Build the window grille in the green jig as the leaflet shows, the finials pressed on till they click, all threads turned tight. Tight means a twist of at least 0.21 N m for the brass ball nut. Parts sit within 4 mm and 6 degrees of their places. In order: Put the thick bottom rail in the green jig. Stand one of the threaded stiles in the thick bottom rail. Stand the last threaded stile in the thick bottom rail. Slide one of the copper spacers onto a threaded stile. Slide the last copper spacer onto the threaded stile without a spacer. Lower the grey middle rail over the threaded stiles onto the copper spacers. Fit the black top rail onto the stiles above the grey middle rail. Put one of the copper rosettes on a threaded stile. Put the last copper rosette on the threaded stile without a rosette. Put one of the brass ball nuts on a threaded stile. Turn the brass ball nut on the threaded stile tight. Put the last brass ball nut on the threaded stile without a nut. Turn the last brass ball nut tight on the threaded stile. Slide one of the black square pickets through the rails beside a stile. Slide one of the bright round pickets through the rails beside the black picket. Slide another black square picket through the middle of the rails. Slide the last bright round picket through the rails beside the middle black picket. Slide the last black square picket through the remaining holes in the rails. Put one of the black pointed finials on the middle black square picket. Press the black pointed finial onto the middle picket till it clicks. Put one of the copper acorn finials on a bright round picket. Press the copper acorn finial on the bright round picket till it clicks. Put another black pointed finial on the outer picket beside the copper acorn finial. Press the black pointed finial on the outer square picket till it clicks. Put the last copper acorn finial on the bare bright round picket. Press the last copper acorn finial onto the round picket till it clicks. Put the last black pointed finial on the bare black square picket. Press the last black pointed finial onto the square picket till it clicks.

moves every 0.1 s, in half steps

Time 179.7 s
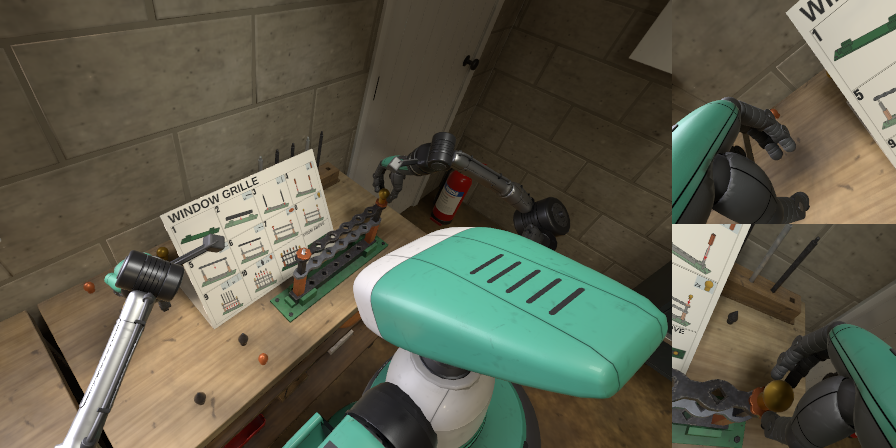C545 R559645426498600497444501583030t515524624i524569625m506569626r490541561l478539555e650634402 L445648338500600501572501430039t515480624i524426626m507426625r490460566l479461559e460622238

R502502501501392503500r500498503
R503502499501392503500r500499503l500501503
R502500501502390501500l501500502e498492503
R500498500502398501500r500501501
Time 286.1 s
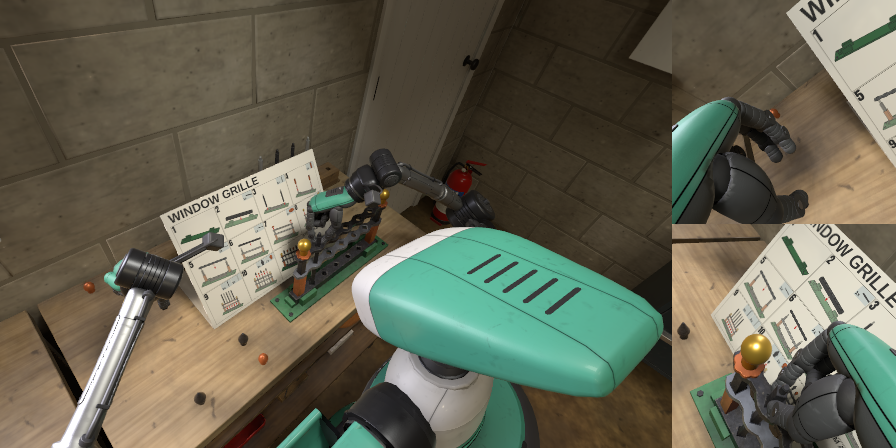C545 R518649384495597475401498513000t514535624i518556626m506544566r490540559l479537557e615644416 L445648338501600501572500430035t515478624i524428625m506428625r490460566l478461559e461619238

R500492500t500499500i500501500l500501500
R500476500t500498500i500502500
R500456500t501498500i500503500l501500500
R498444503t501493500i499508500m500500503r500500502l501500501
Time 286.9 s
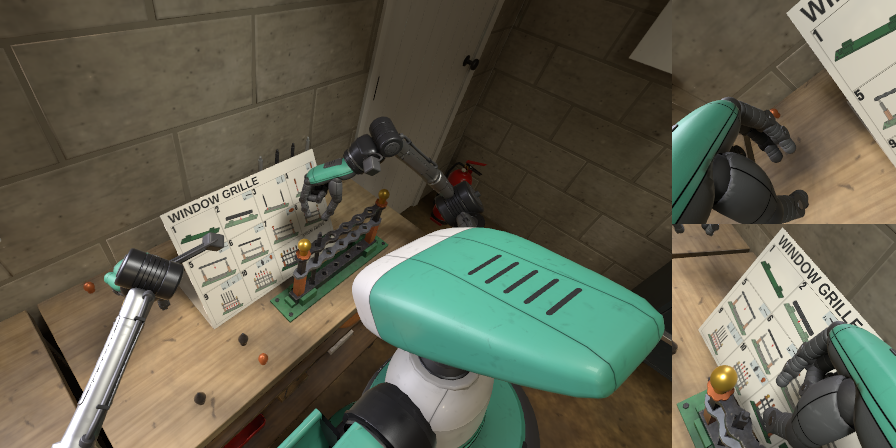C545 R514633391496597476401499515011t515528624i516565625m506543572r491539562l479538558e605638418 L445648338500600501572500430035t515478624i524428625m506428625r490460566l478461559e461619238

R444460583509512497500m500500502r500500502l500501501
R439464584509516497500
R436466585512520496500r500500502l500500501
R434472584512520496500
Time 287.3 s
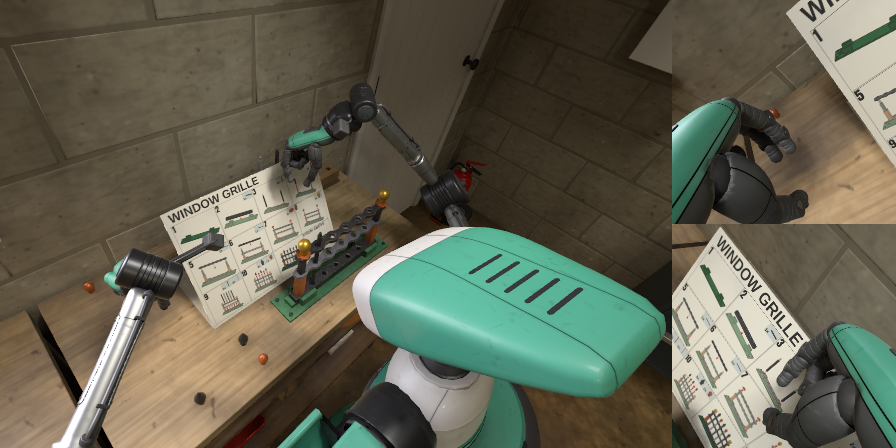C545 R501625409497598482403501525012t515528624i515566625m506543574r491539565l479539559e592631417 L445648338500600501572500430035t515478624i524428625m506428625r490460566l478461559e461619238

R433478585514520497500
R434490588514520497500r499501501
R436502589514520497500
R440518590511518498500e451474477
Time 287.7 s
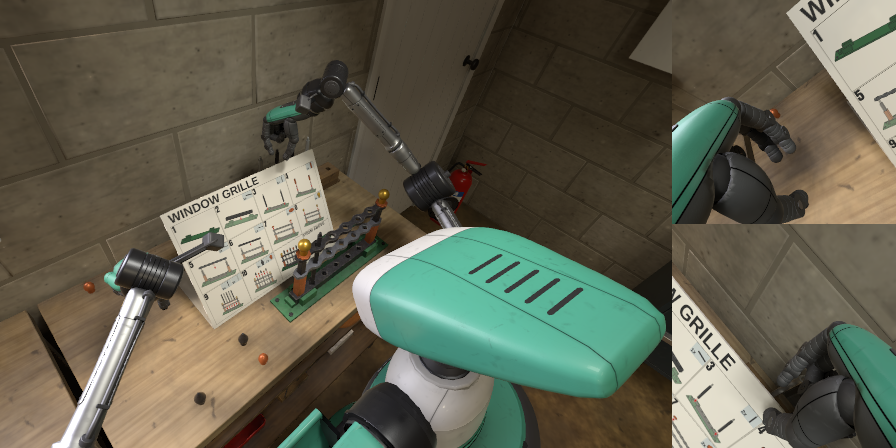C545 R487623427498600490408502538012t515528624i515566625m506543574r490540566l479539560e579624412 L445648338500600501572500430035t515478624i524428625m506428625r490460566l478461559e461619238

R443530589511516498500
R451540580510512499500
R461546565509508501500
R474546545506506502500
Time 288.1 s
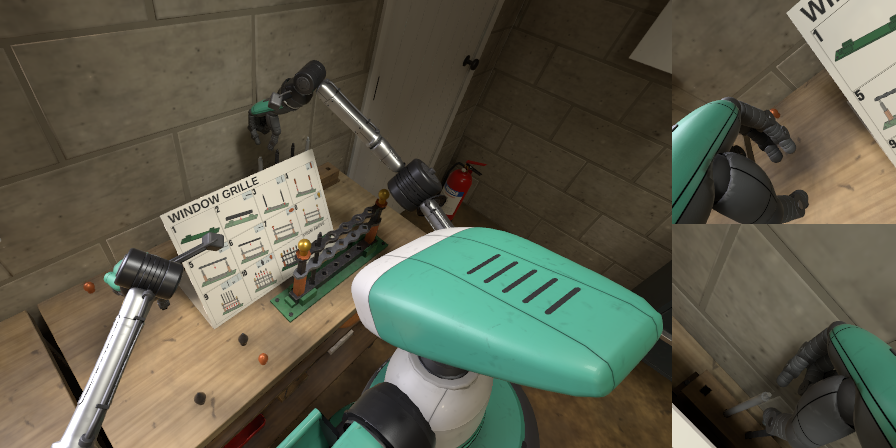C545 R477631444499600496411501546012t515528624i515566625m506543574r490540566l479539560e569621407 L445648338501600501572500430035t515478624i524428625m506428625r490460566l478461559e461619238

R488538526
R495522511
hold
hold
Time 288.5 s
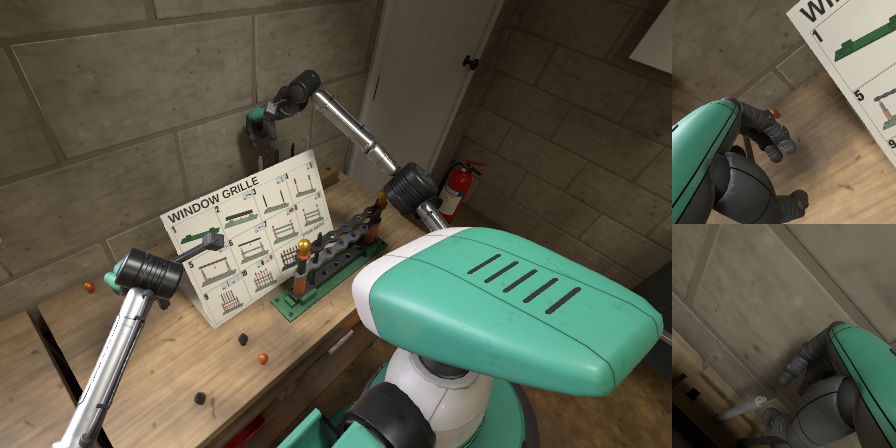C545 R475636447498600497412500547012t515528624i515566625m506543574r490540566l479539560e567623407 L445648338501600501572500430035t515478624i524428625m506428625r490460566l478461559e461619238

R500500500
hold
hold
R499518504500498500500
R498536506
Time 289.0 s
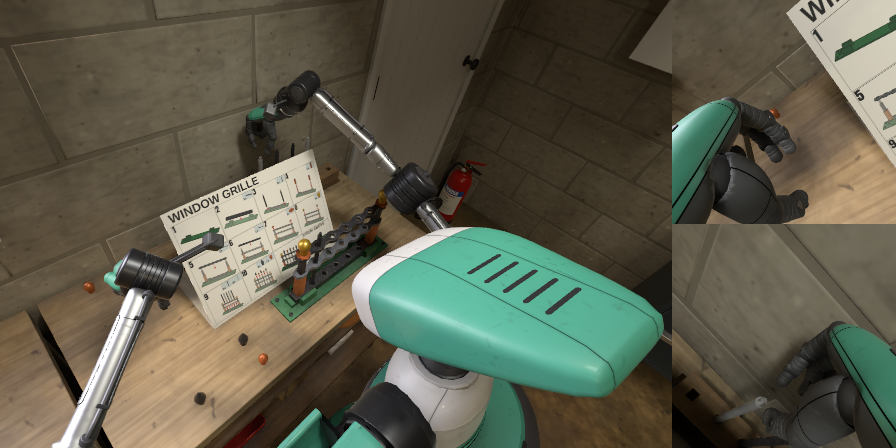C545 R475637448498600497412500547012t515528624i515566625m506543574r490540566l479539560e568624407 L445648338501600501572500430035t515478624i524428625m506428625r490460566l478461559e461619238

R499548504
R499548502
R500544500
R501536498
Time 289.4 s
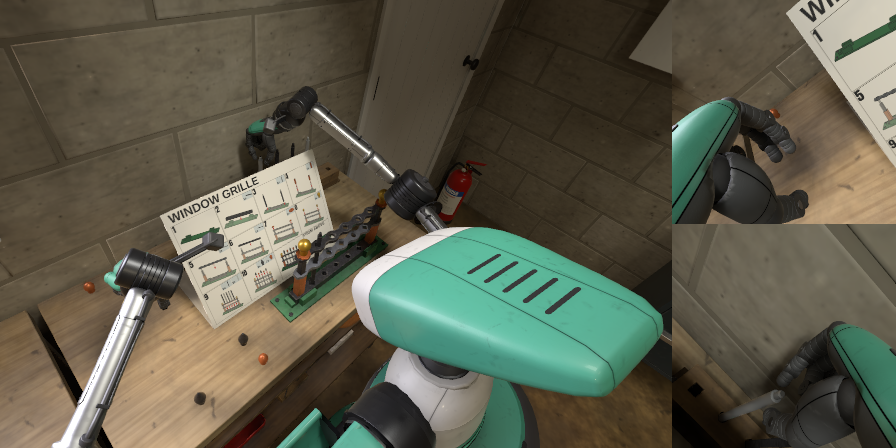C545 R475646448498600497411500546012t515528624i515566625m506543574r490540566l479539560e570630409 L445648338501600501572500430035t515478624i524428625m506428625r490460566l478461559e461619238

R499522497
hold
hold
hold
Rt500505500i500496500
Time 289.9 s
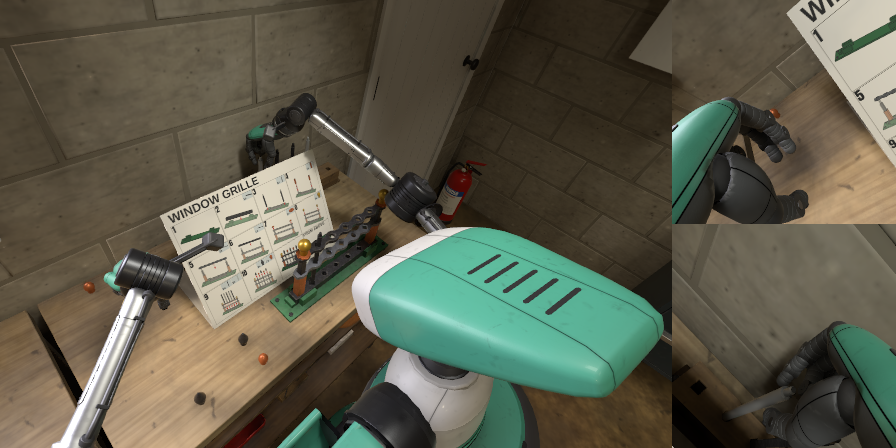C545 R475650448498600497411500546012t515528624i515566625m506543574r490540566l479539560e571632410 L445648338501600501572500430035t515478624i524428625m506428625r490460566l478461559e461619238

hold
Ri500496500
Rt500504500i500496500
Rt500504500i500496500
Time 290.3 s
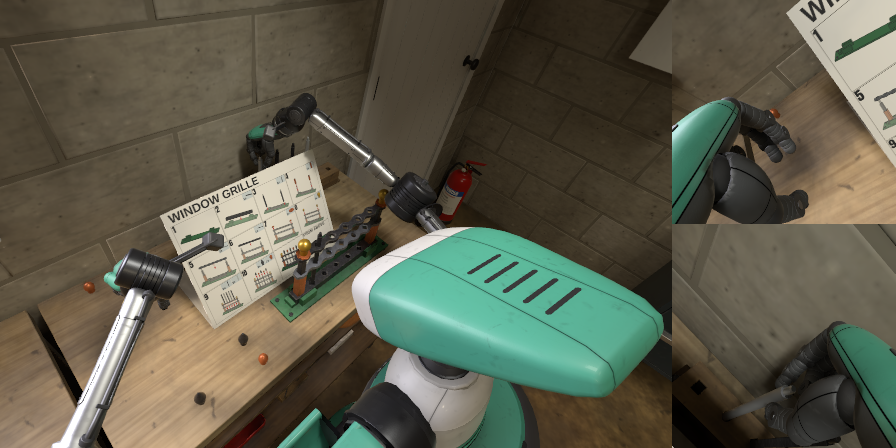C545 R475650448498600497411500546003t515534624i515561625m506543574r490540566l479539560e571632410 L445648338501600501572500430035t515478624i524428625m506428625r490460566l478461559e461619238

Rt500504500i501496500
Rt500504500i501495500
Rt500503499i500497499
Rt501508497i501492497m500500498r500500498l500501498
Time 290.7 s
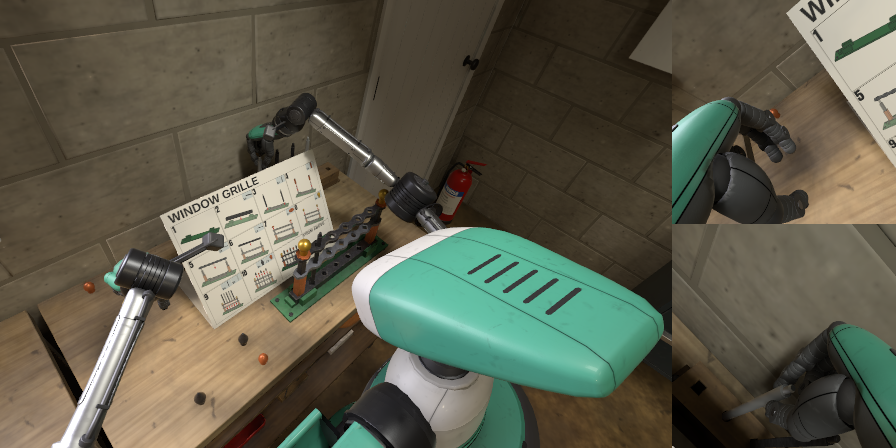C545 R475650448498600497411500546001t515535625i516559626m506543574r490540566l479539560e571632410 L445648338501600501572500430035t515478624i524428625m506428625r490460566l478461559e461619238

Rt501514495i502487495m500500497r500500497l501500497
Rt502515495i503487495m500500497l501500497
Ri503486495m500500497r500500497l501501497
Rt502515495i502485495m500500497r500500497l501500497
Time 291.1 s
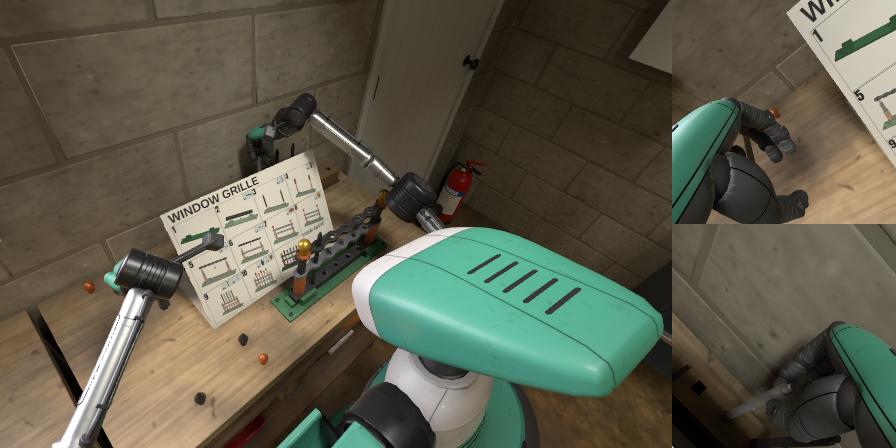C545 R475650448498600497411500546000t515537624i517558625m507544570r490540562l479540556e571632410 L445648338501600501572500430035t515478624i524428625m506428625r490460566l478461559e461619238

Ri501485494m500500497l500500498
Rt502516494m500500497r500501497l500500498
Rl501499501
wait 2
Rl501499502
hold
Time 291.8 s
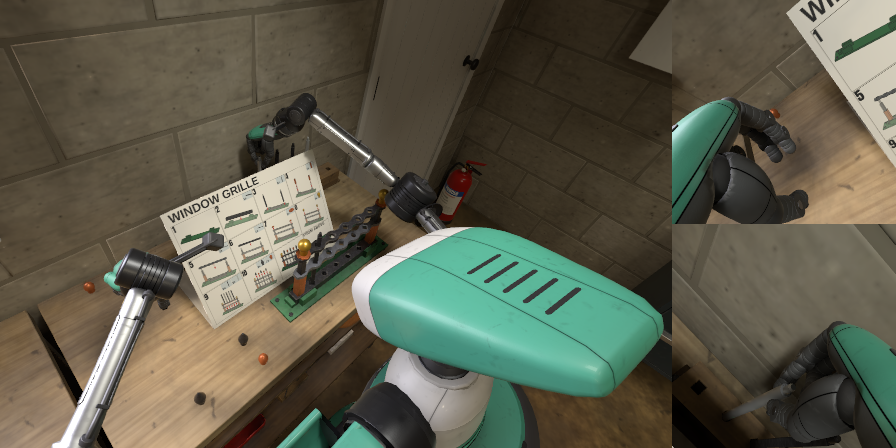C545 R475650448498600497411500546000t515537624i516557625m507544567r490541559l480538556e571632410 L445648338501600501572500430035t515478624i524428625m506428625r490460566l478461559e461619238

hold
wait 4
R502478501
R500456500
R499440497
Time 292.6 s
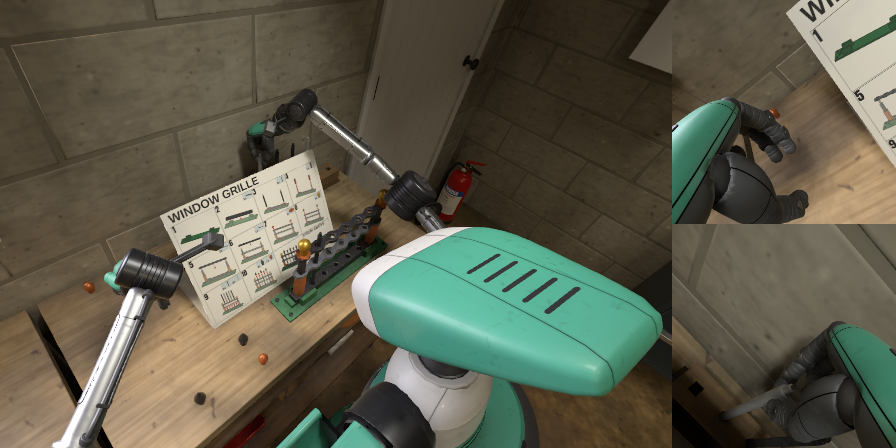C545 R475646449498600497411500547000t515537624i516557625m507544567r490541559l480538556e569629409 L445648338501600501572500430035t515478624i524428625m506428625r490460566l478461559e461619238

R501440496
R503446499
R500456500
R500474500
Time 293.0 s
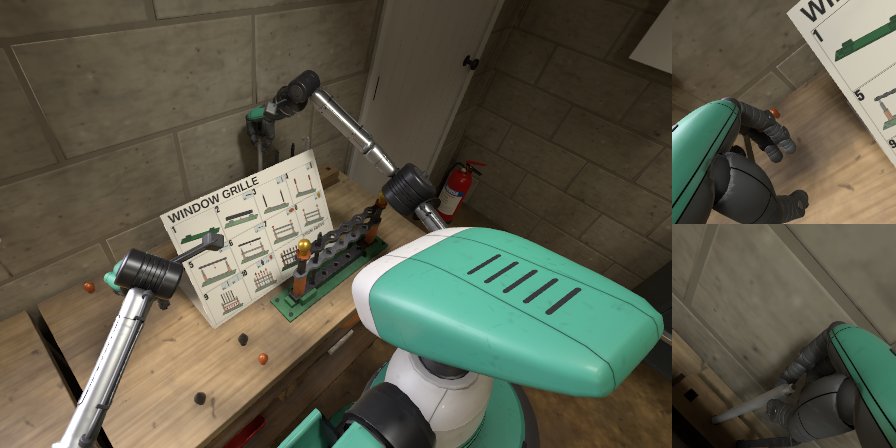C545 R475636448498600497411500546000t515537624i516557625m507544567r490541559l480538556e566623406 L445648338501600501572500430035t515478624i524428625m506428625r490460566l478461559e461619238

hold
hold
hold
R503492499
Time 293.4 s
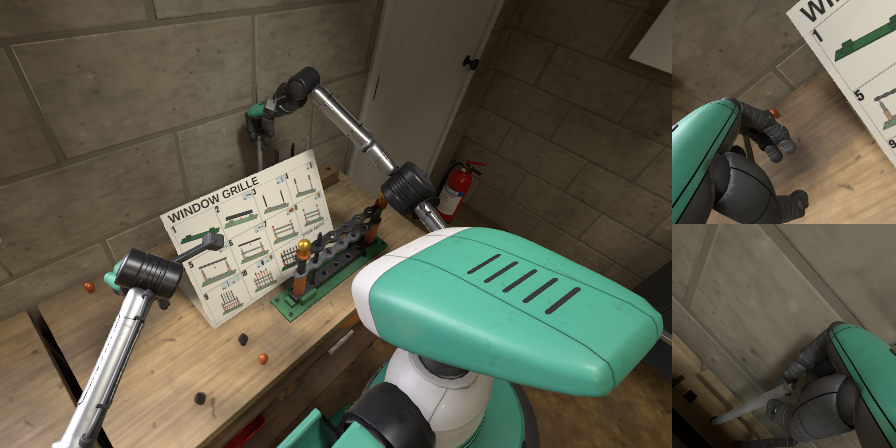C545 R475634448498600497411500546000t515537624i516557625m507544567r490541559l480538556e565622405 L445648338501600501572500430035t515478624i524428625m506428625r490460566l478461559e461619238

R502482497
R504468493502500501500e505480496
R507456490502498504500
R510438485502498504500
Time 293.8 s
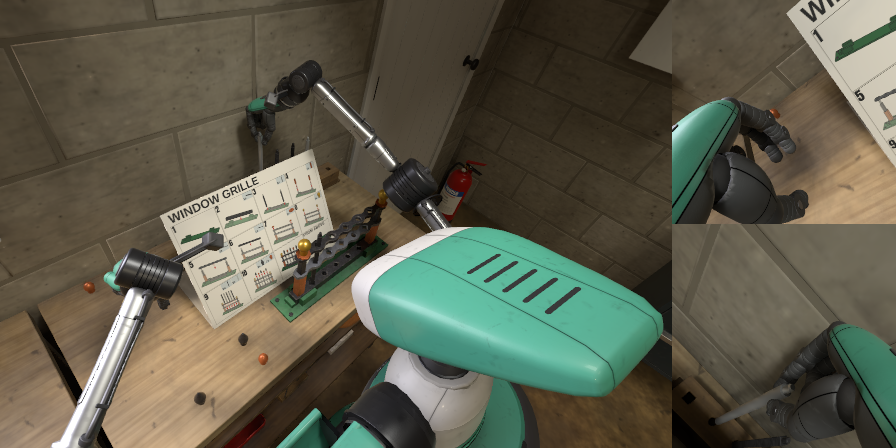C545 R475629447497600498411498546000t515537624i516557625m507544567r490541559l480538556e566619405 L445648338501600501572500430035t515478624i524428625m506428625r490460566l478461559e461619238

R513424480503498507500
R518412473504498508500
R523404470505498511500
R527398467504498512500
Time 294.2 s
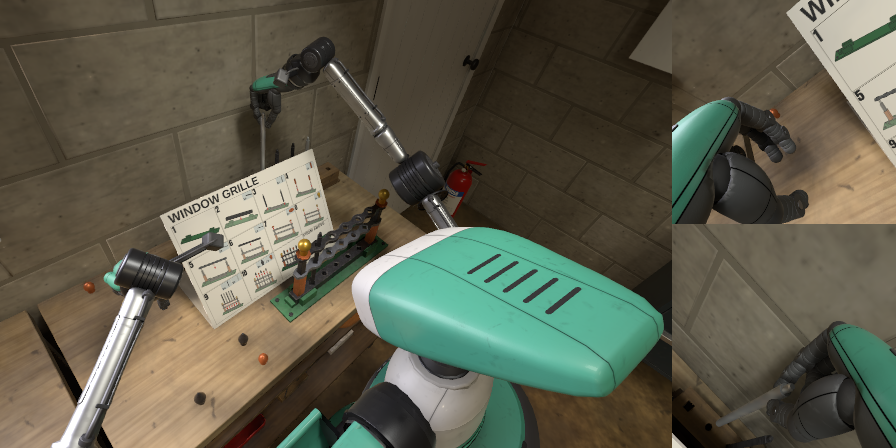C545 R478612442492600501411492545000t515537624i516557625m507544567r490541559l480538556e568612404 L445648338501600501572500430035t515478624i524428625m506428625r490460566l478461559e461619238

R532398463504498512500
R538400458506498513500e532466502
R543406454505498511500
R551418450503498509500
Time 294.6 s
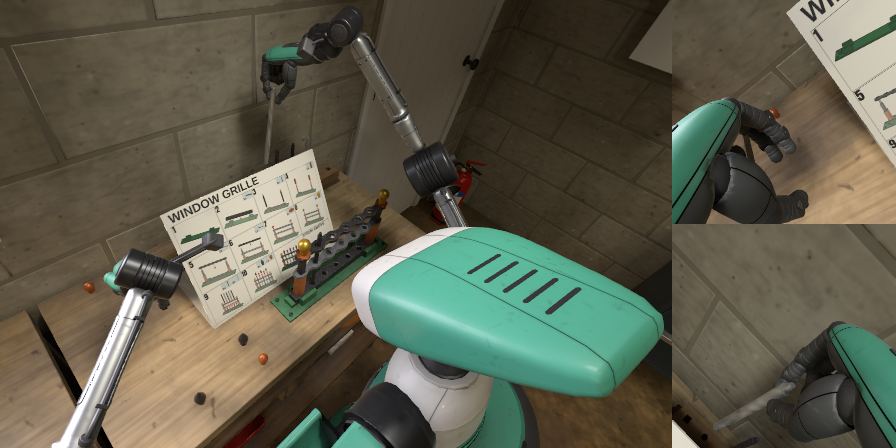C545 R485591434483598504411483543000t515537624i516557625m507544567r490541559l480538556e574606404 L445648338501600501572500430035t515478624i524428625m506428625r490460566l478461559e461619238

R557432444502498508500
R564452440499498504500
R569472436497500498500
R572498432494502494500e545508518
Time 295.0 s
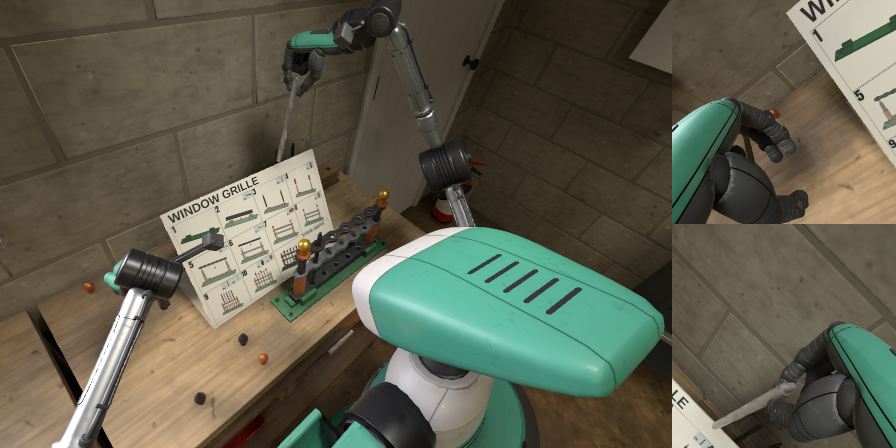C545 R498581422480598505412479542000t515537624i516557625m507544567r490541559l480538556e582605407 L445648338501600501572500430035t515478624i524428625m506428625r490460566l478461559e461619238

R571516430492502490500e547516519
R570534431492502487500e550516519
R567544432492502487500e559508516
R561552437491502484500e564506512
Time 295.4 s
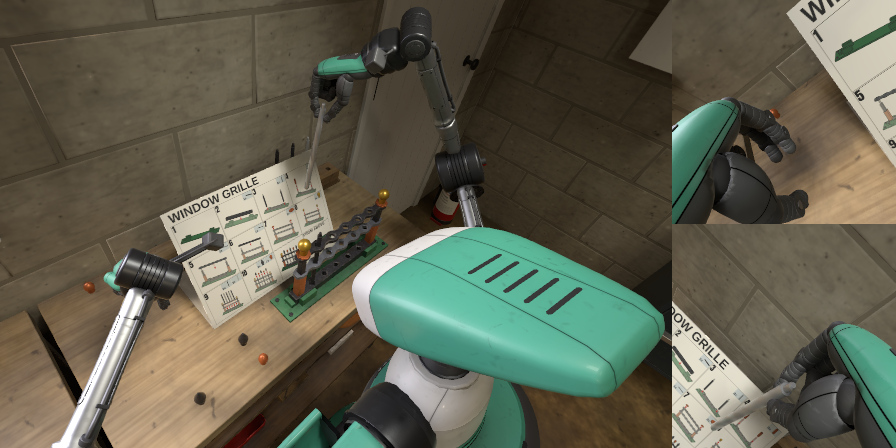C545 R513587407486599501411487545000t515537624i516558625m507544567r490541559l480538556e594607411 L445648338501600501572500430035t515478624i524428625m506428625r490460566l478461559e461619238

R556552441492502487500e560502507
R546548449493502488500e555502503
R538544458492502490500e537506503
R527534467494500491500e524510504
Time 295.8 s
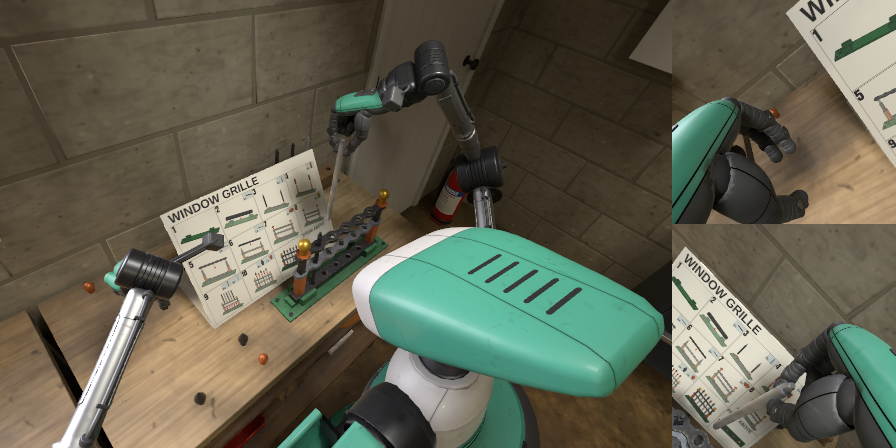C545 R524597396494600497412496547000t515537624i516558625m507544567r490541559l480538556e605608412 L445648338501600501572500430035t515478624i524428625m506428625r490460566l478461559e461619238

R520526477496500495500
R513514484498500496500
R508508491
hold
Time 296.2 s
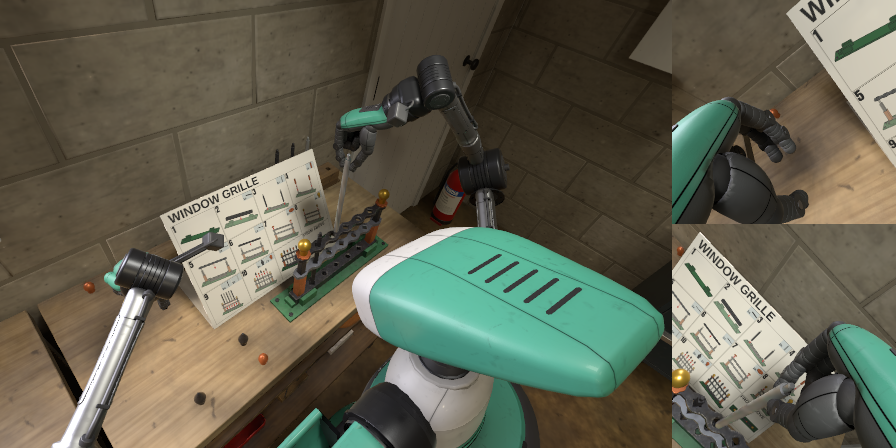C545 R527602393497600495412500547000t515537624i516558625m507544567r490541559l480538556e607610413 L445648338501600501572500430035t515478624i524428625m506428625r490460566l478461559e461619238

hold
hold
R501500498
R501500498501500503500
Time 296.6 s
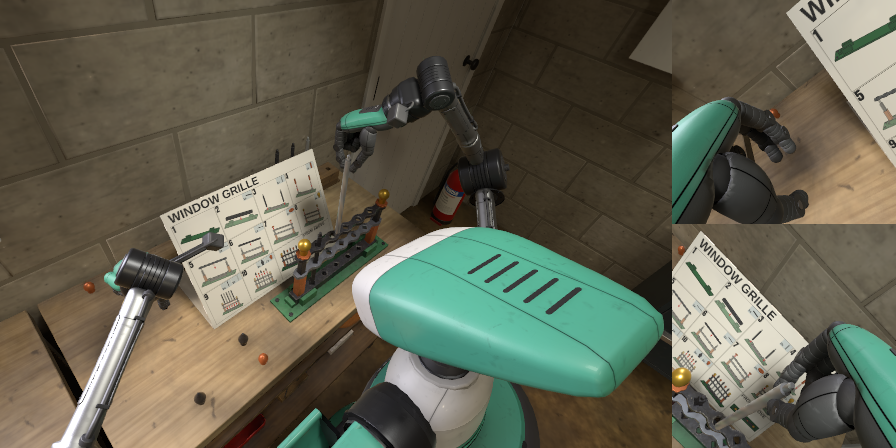C545 R527602393497600495412500547000t515537624i516558625m507544567r490541559l480538556e607610413 L445648338501600501572500430035t515478624i524428625m506428625r490460566l478461559e461619238

R501500498502500504500
R501500498502500504500
R501502498502500504500
R501502498502500504500
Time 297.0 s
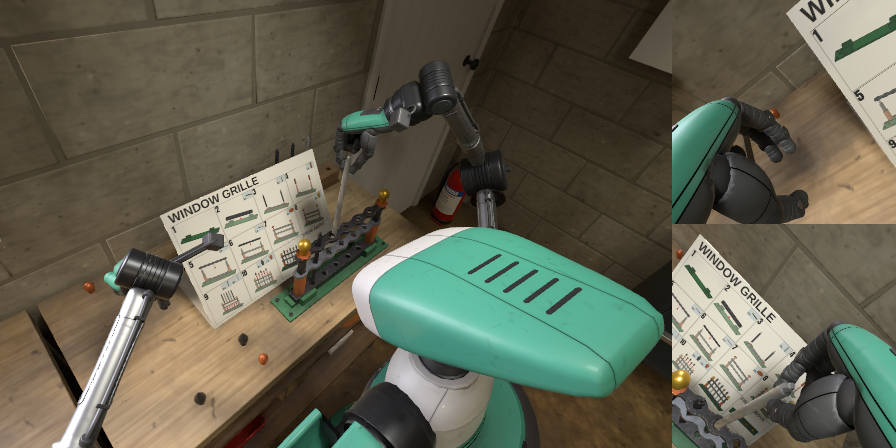C545 R527603392494600496412497547000t515537624i516558625m507544567r490541559l480538556e609611413 L445648338501600501572500430035t515478624i524428625m506428625r490460566l478461559e461619238

R501500498502500504500
hold
hold
R501500498
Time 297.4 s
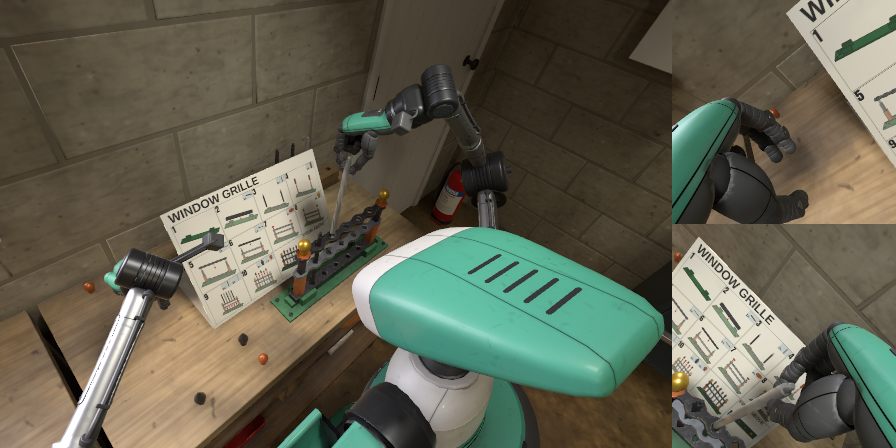C545 R527603392493600497412495547000t515537624i516558625m507544567r490541559l480538556e609611413 L445648338501600501572500430035t515478624i524428625m506428625r490460566l478461559e461619238

R502504501
R503506502
R502508501502500501500
R501508498
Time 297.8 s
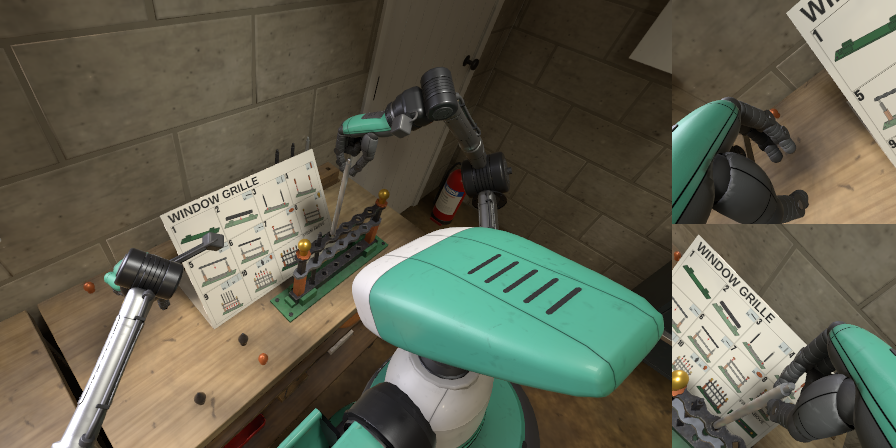C545 R527604393492600497412495546000t515537624i516558625m507544567r490541559l480538556e610612414 L445648338501600501572500430035t515478624i524428625m506428625r490460566l478461559e461619238

R501508498
R500508500
R500508500
R500508500
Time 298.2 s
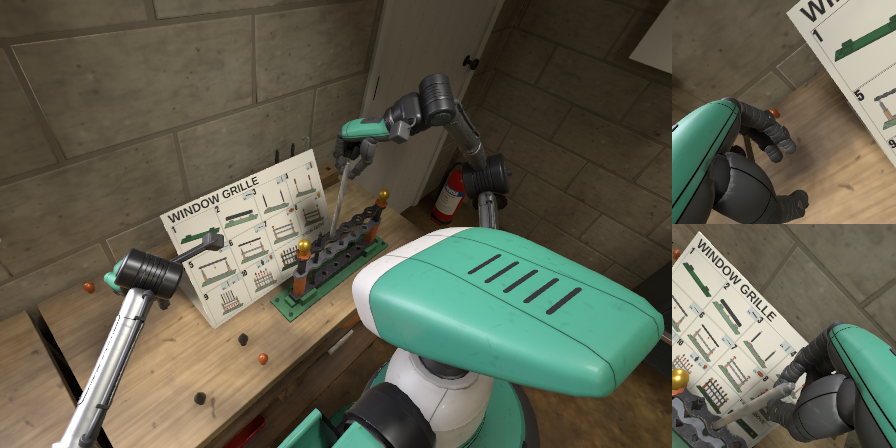C545 R527606393492600498412494547000t515537624i516558625m507544567r490541559l480538556e611613414 L445648338501600501572500430035t515478624i524428625m506428625r490460566l478461559e461619238

R501506498
hold
hold
hold
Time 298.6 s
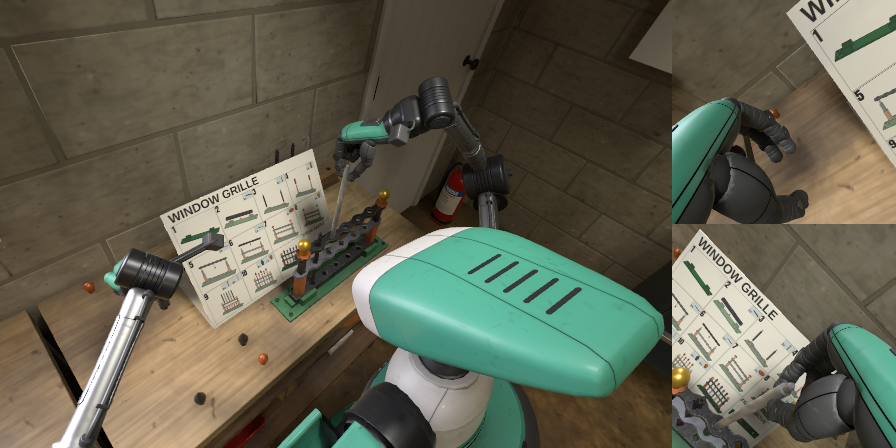C545 R527607393492600498412494547000t515537624i516558625m507544567r490541559l480538556e612614414 L445648338501600501572500430035t515478624i524428625m506428625r490460566l478461559e461619238

R500518500498500499500
R500540500
R500558500
R500566500
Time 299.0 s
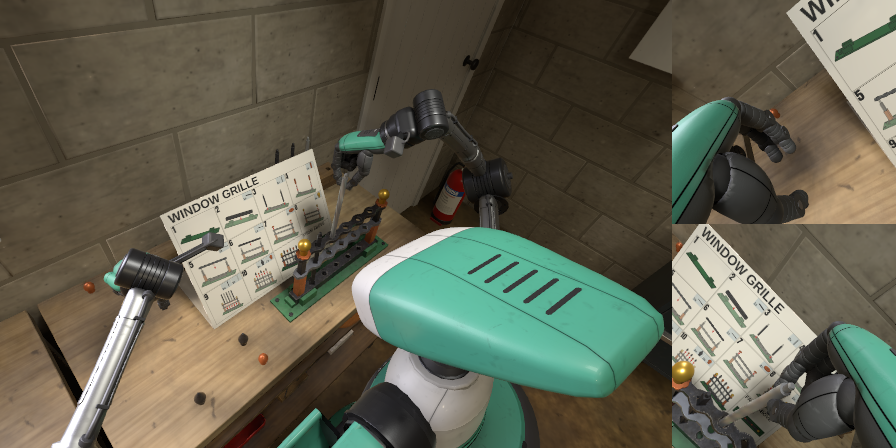C545 R527615393493600497412495546000t515537624i516558625m507544567r490541559l480538556e614617415 L445648338501600501572500430035t515478624i524428625m506428625r490460566l478461559e461619238

R502574501e535530502
R503580499e536532497
R501580498e536530497
R500580500e529528496
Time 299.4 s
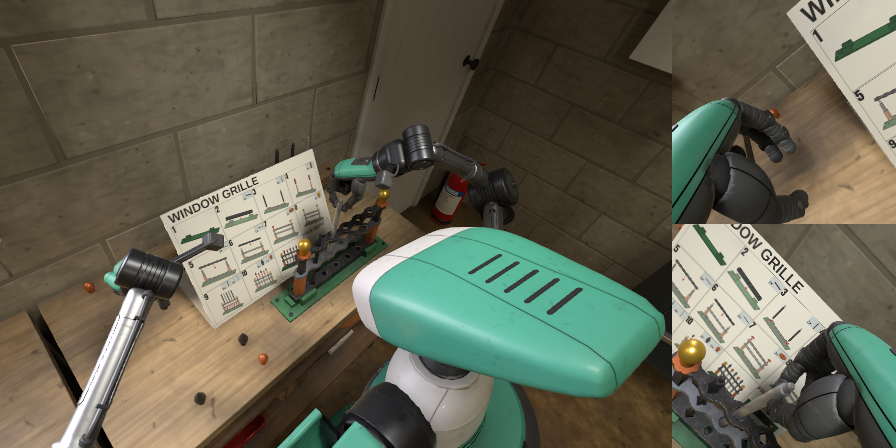C545 R527631393493600497412495547000t515537624i516558625m507544567r490541559l480538556e621624415 L445648338501600501572500430035t515478624i524428625m506428625r490460566l478461559e461619238

R500578500e531524494
R500574500e528524494
R501558498
R500540500
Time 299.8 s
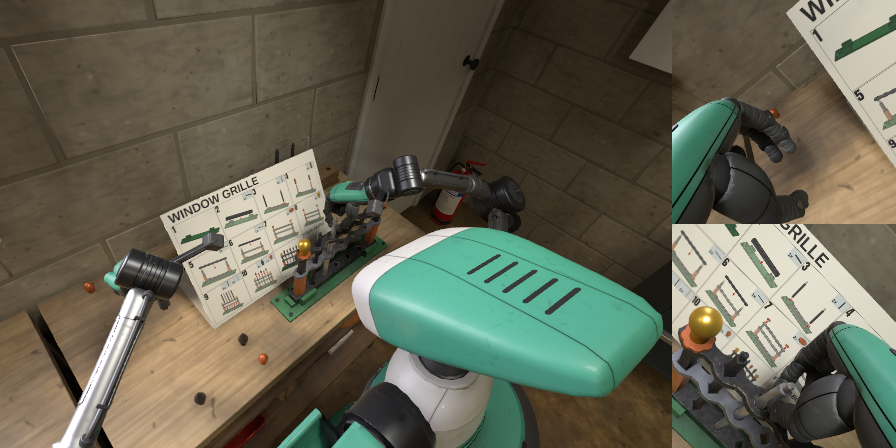C545 R527647393493600497412495547000t515537624i516558625m507544567r490541559l480538556e627629414 L445648338501600501572500430035t515478624i524428625m506428625r490460566l478461559e461619238

R500520500
hold
hold
hold
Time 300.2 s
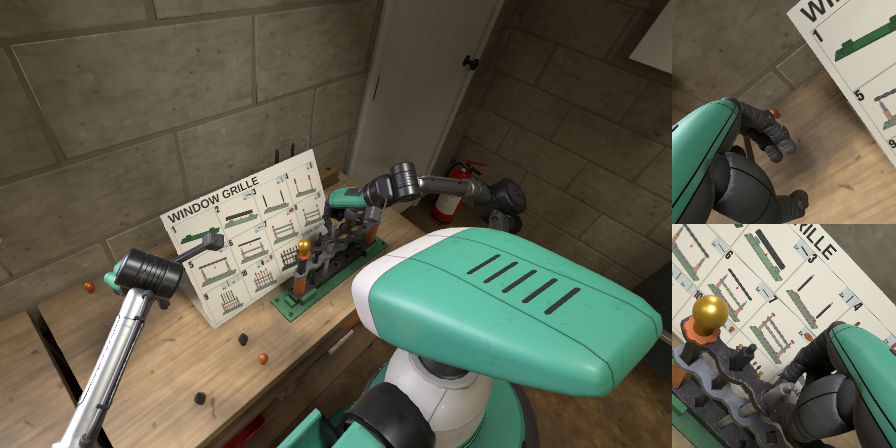C545 R527650393493600497412495547000t515537624i516558625m507544567r490541559l480538556e628630414 L445648338501600501572500430035t515478624i524428625m506428625r490460566l478461559e461619238

R500496500t502513495i502487495l500499501
Rt501506498i501495498
R500496500t500499500i500501500l500501500
R501492498t500499500i500501500l500501499
R501474498t500498500i500501500
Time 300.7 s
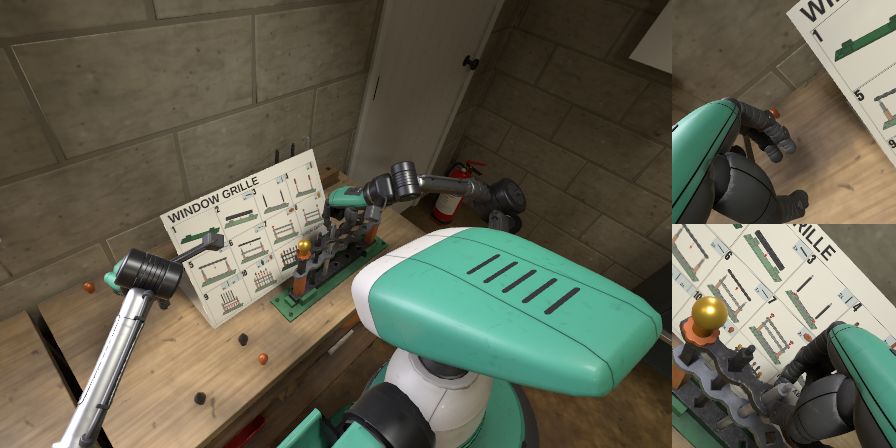C545 R527649393493600497412495547001t515536624i516559625m507544567r490541559l479538556e628630414 L445648338501600501572500430035t515478624i524428625m506428625r490460566l478461559e461619238

R500454500t500498500i499502500l501500500
R499442502500504500500t500495500i499504500r500500501
R494438508500510500500t500494500i499505500m500500502r500499503l501500502
R483440532501520498500r500498503l500501502
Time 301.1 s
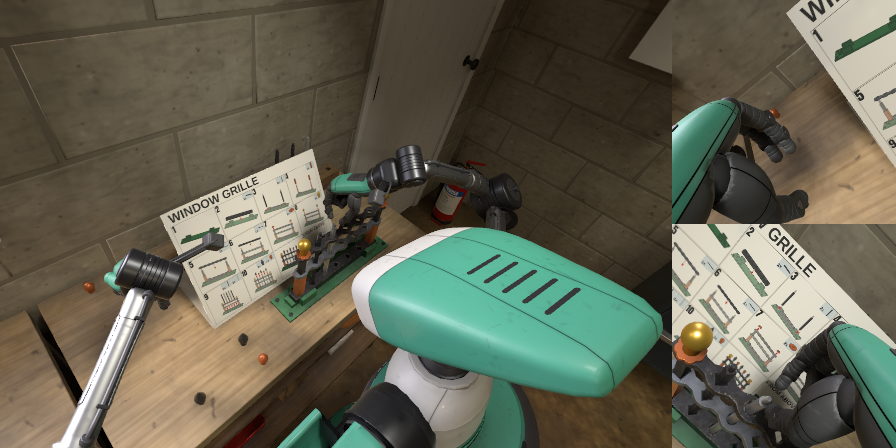C545 R527638393492600497413495549007t514531624i515563625m507544567r490541560l479538557e623627415 L445648338501600501572500430035t515478624i524428625m506428625r490460566l478461559e461619238

R468444558499530497500i500503500m500500502r500498503l500501502
R456454581499536497500m500500502r500500502e445472507
R449464591501540498500m500500502r500500502
R446474596501540498500m500500502r500500502l500500501
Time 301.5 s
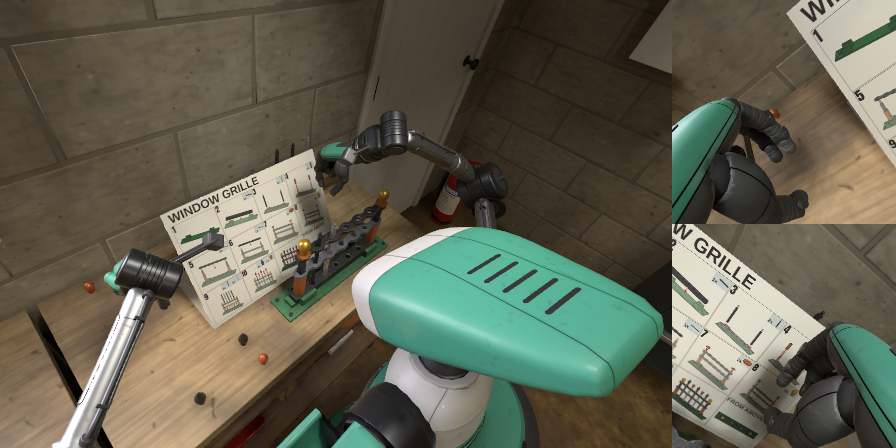C545 R518628409494600498427497569011t514529624i515566625m507544570r490540563l479539559e611621416 L445648338500600501572500430035t515478624i524428625m506428625r490460566l478461559e461619238

R443480596501540498500m500500502r500500502
R439486599501540498500t501499500m499500502
R437490598501540498500m499500502r500501501e427476490
R436496596501540498500m500500502r500501501e425476483
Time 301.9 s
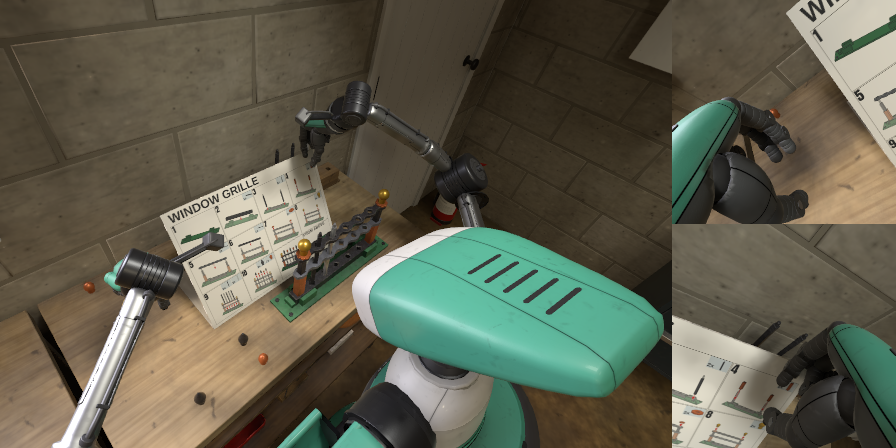C545 R506625429496600499450499586012t515528624i515566625m506543572r490540565l479539560e596617415 L445648338500600501572500430035t515478624i524428625m506428625r490460566l478461559e461619238

R436500596501540498500m500500502e412478477
R434510595500540500500e405482470
R436520589498538499500
R443532578499536497500
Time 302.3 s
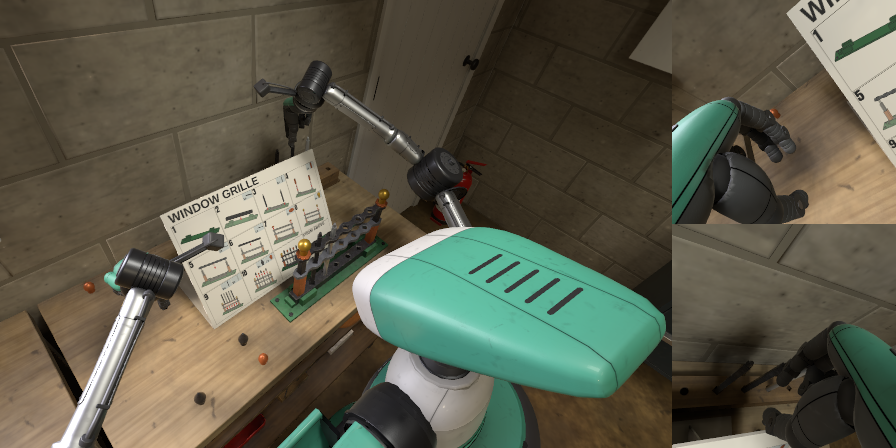C545 R492626448497600497476502597012t515528624i515566625m506543574r490540566l479539560e576613408 L445648338500600501572500430035t515478624i524428625m506428625r490460566l478461559e461619238

R456544562501534498500
R473544540503526499500
R486540522502518501500
R496524509
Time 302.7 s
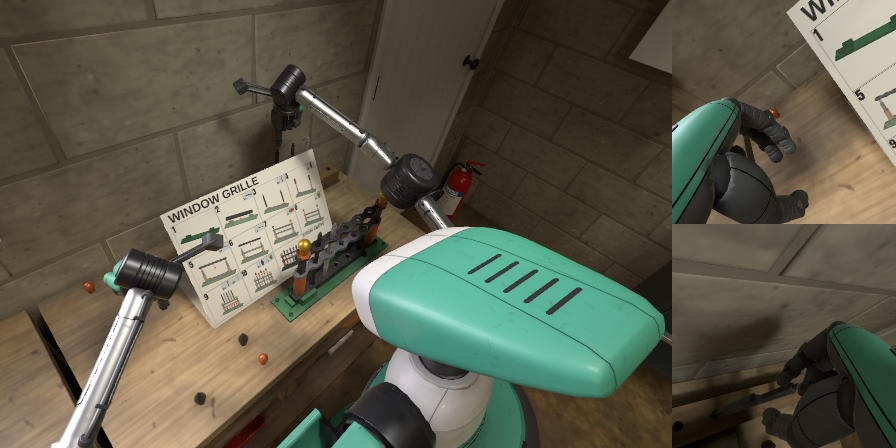C545 R485635457498600497495503600012t515528624i515566625m506543574r490540566l479539560e562614401 L445648338501600501572500430035t515478624i524428625m506428625r490460566l478461559e461619238

R499508504
R500500500
hold
hold
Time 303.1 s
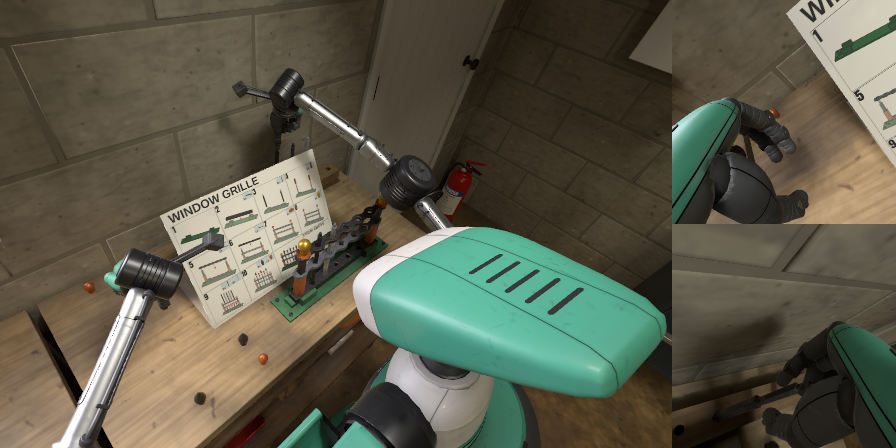C545 R485636458497600498496502600012t515528624i515566625m506543574r490540566l479539560e562615401 L445648338501600501572500430035t515478624i524428625m506428625r490460566l478461559e461619238

R499518502501496498500
R498536503503492499500
R499546504
R501546503500496500500
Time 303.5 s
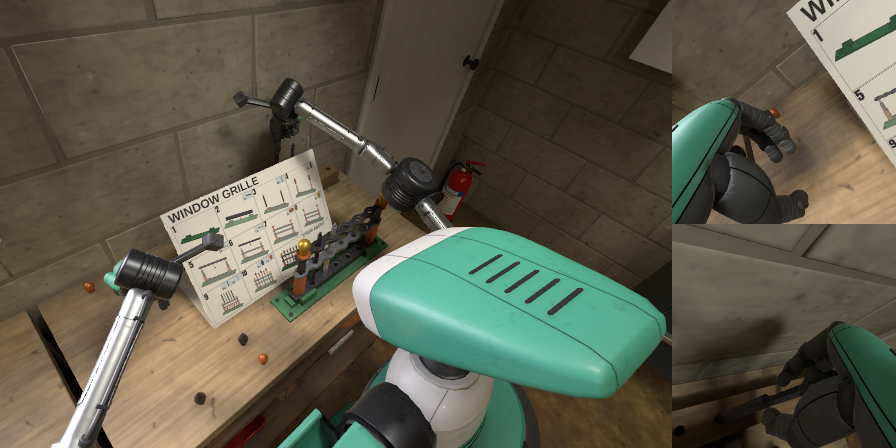C545 R485642458498600499492501600012t515528624i515566625m506543574r490540566l479539560e565618404 L445648338501600501572500430035t515478624i524428625m506428625r490460566l478461559e461619238

R500542500500498500500
R501534498
R501518498
R500506500
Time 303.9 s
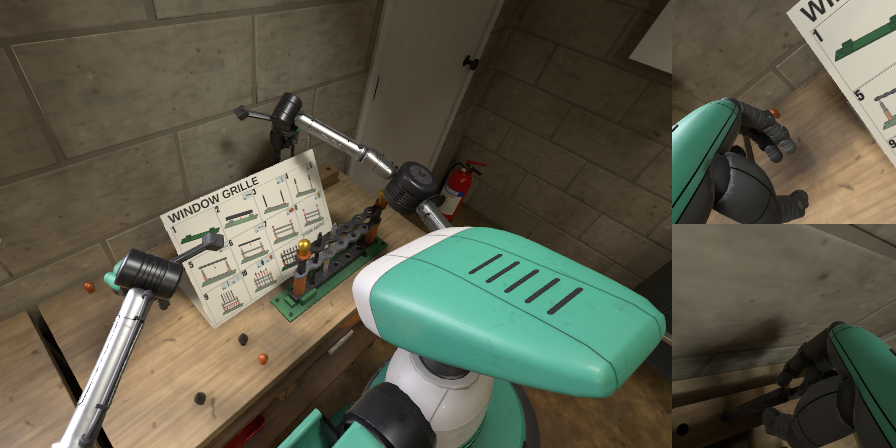C545 R485649458498600499491501600012t515528624i515566625m506543574r490540566l479539560e567622406 L445648338501600501572500430035t515478624i524428625m506428625r490460566l478461559e461619238

R500500500
hold
Rt500501500i500497500
Rt500504500i500495500
Ri500495500
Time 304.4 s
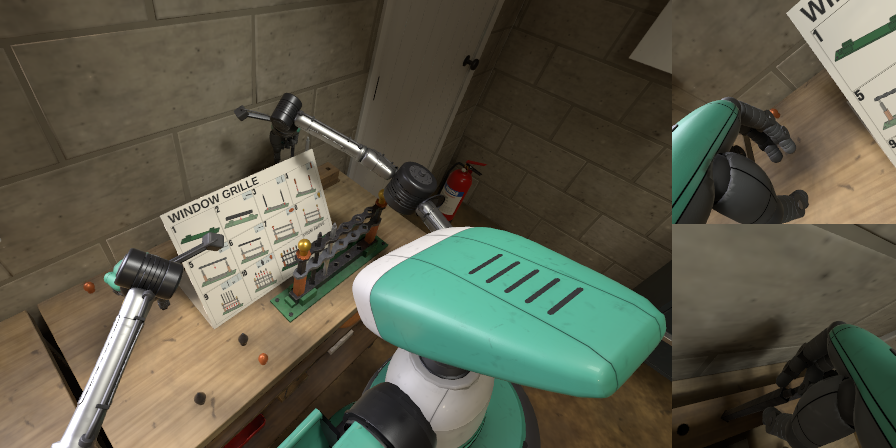C545 R485650458498600499491501600010t515529624i515564626m506543574r490540566l479539560e567622406 L445648338501600501572500430035t515478624i524428625m506428625r490460566l478461559e461619238

Ri500495500
Rt500503500i501495500
Ri501495500
Rt500503500i501495500
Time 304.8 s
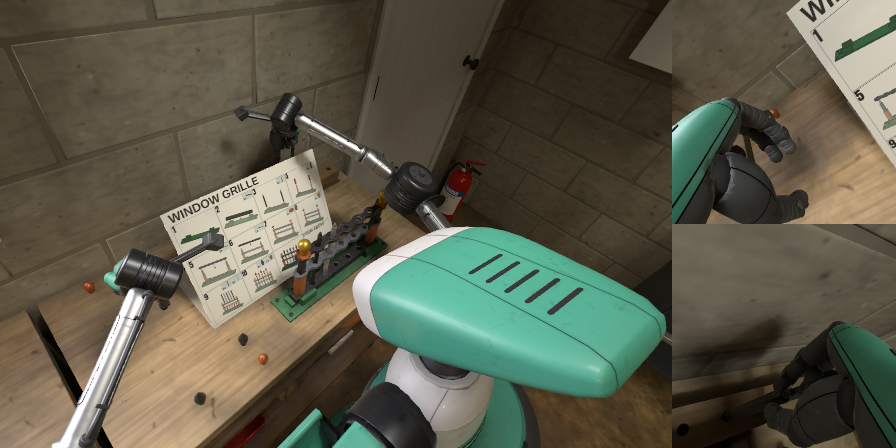C545 R485649458498600499491501600003t515533624i516558626m506543574r490540566l479539560e567622406 L445648338501600501572500430035t515478624i524428625m506428625r490460566l478461559e461619238

Rt499503500i500495500
Rt500499500i500498500
Rt501505498i501493497m500500499r500500499l500501499
Rt501512496i502488495m500500497r500500497l501501498
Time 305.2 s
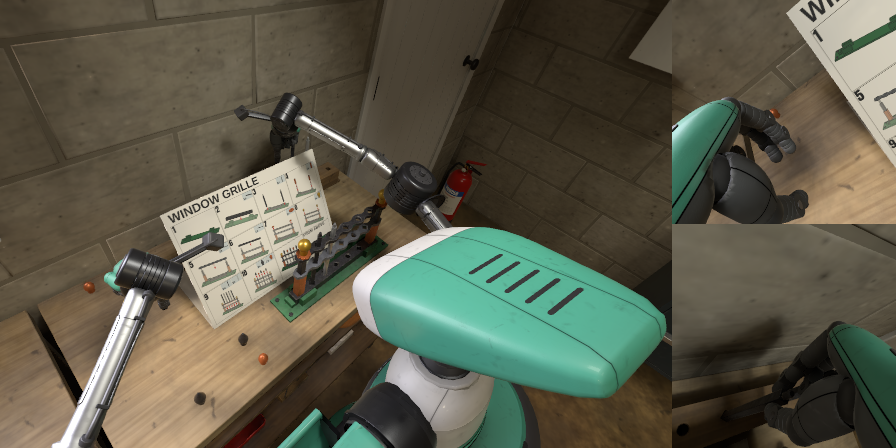C545 R485649458498600499491501600002t515533624i516555626m506543574r490540566l479539559e567622406 L445648338501600501572500430035t515478624i524428625m506428625r490460566l478461559e461619238

Rt502518494i503485493l501500497
Rm500500497r500500497l501500497
Rm500500497r500500497
Ri502485494m500500497r500500497l500500498
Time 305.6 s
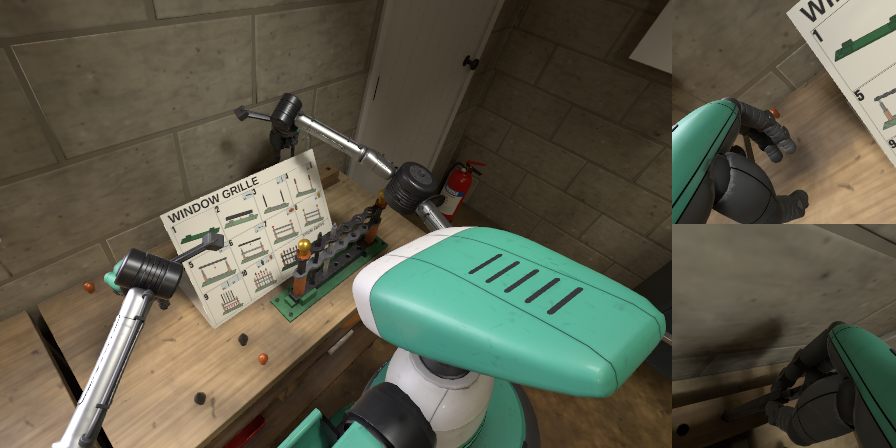C545 R485650458498600499491501600000t515535624i518554625m506543570r490540562l479539556e567622406 L445648338501600501572500430035t515478624i524428625m506428625r490460566l478461559e461619238

Rm500500497r500500497l500500498
Rm500500497l500501498
Rt502515495i500484493r500501498l502499501
Rl501499502
